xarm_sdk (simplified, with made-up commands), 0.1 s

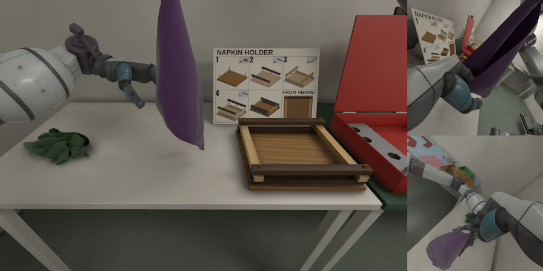R 736 81 479, 0 1 -100, -17 99 0, 0, tips 17 48 154, 31 57 153, 6 63 156. L 726 137 219, -80 -42 -43, -47 88 0, 29, tips 22 -33 153, 30 -82 154, 6 -83 154. Base. Head 0 35. Camera 270 0 431, 81 0 -58, 0 -100 0
right.set_servo_cartesian([735.9, 81.3, 479.3, 179.7, 0.2, -170.3])
right.set_gripper_position(0)
right.move_thumb(16.7, 48.2, 153.6)
right.move_index(30.7, 57.5, 153.1)
right.move_middle(6.0, 62.6, 155.6)
left.set_servo_cartesian([726.2, 137.5, 218.6, 179.4, -64.4, -151.4])
left.set_gripper_position(204)
left.move_thumb(21.7, -33.5, 153.5)
left.move_index(29.6, -82.4, 154.5)
left.move_middle(5.7, -82.5, 154.4)
base.move(0.0, 0.0, 0.0)
head.move(0.0, 35.5)

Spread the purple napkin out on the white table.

right.set_servo_cartesian([735.5, 81.3, 479.6, 179.8, 0.2, -170.3])
right.move_thumb(23.1, 69.1, 146.4)
right.move_index(29.3, 49.2, 149.4)
right.move_middle(6.7, 55.0, 152.3)
left.set_servo_cartesian([725.9, 137.5, 218.9, 179.4, -64.4, -151.4])
left.move_thumb(21.8, -33.3, 153.5)
left.move_index(29.6, -82.1, 154.0)
left.move_middle(5.7, -82.5, 154.0)
